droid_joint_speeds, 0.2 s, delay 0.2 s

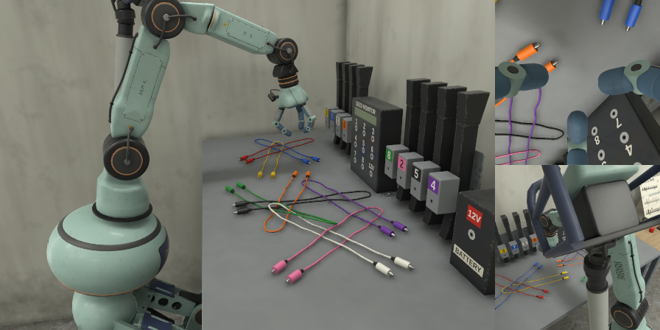R joints -13 6 97 -6 54 12, 479 98 128, 20 0 -98, 98 6 20, 41, tips 0 -34 136, 23 13 133, -23 13 133. Torso joints 140. Base. Camera 197 -1059 447, 9 94 -33, 99 -12 -6

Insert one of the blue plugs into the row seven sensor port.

[-0.30, 0.29, -0.20, -0.53, 0.05, 1.74, 0.79, 0.000, -0.027, 0.011, -0.023, -0.013, -0.010, 0.023, -0.013, -0.009, 0.000, 0.000, 0.000, 0.00]
